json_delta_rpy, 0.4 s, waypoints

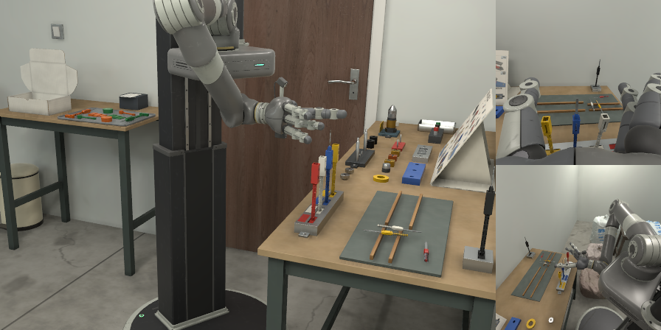R 466 104 250, 89 46 2, 46 -89 -1, 152, tips 0 -87 178, 30 123 159, 0 88 179, -30 122 159. Base. Camera 1550 -913 556, -79 55 -28, 57 82 2

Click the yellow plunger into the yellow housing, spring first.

{"arm": {"position": {"x": 1.3, "y": -3.3, "z": -1.1}, "rotation": {"roll": -1.2, "pitch": -0.8, "yaw": 0.5}, "grip": 0.93, "thumb": {"thumb_x": 0.0, "thumb_y": 6.4, "thumb_z": -2.0}, "index": {"index_x": 0.0, "index_y": 2.0, "index_z": -1.3}, "middle": {"middle_x": 0.0, "middle_y": -10.1, "middle_z": -0.7}, "ring": {"ring_x": 0.0, "ring_y": 3.3, "ring_z": -3.3}}}
